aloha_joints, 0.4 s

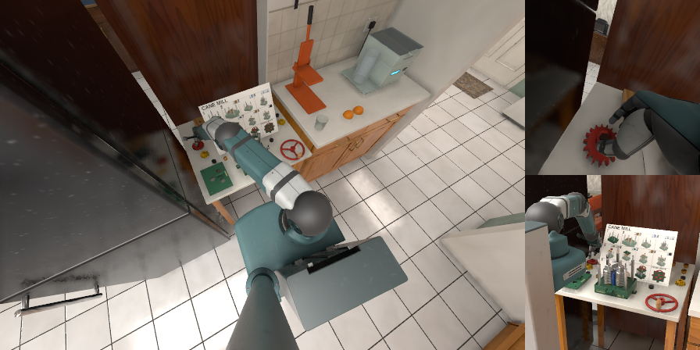R joints -21 86 48 3 33, 760 303 55, 4 36 -93, 100 -8 1, 22, tips 15 21 125, 15 73 126, 6 43 74. Torso joints 858. Base. Camera -2 151 929, 41 -15 -90, -35 -94 0
[-0.367, 1.509, 0.844, 0.047, 0.574, 0.23, 0.015, 0.021, 0.125, 0.015, 0.073, 0.126, 0.006, 0.043, 0.074, 0.858, 0.000, 0.000, 0.000]

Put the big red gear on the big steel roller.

[-0.367, 1.546, 0.810, 0.037, 0.584, 0.23, 0.015, 0.021, 0.125, 0.015, 0.073, 0.126, 0.006, 0.043, 0.074, 0.858, 0.000, 0.000, 0.000]
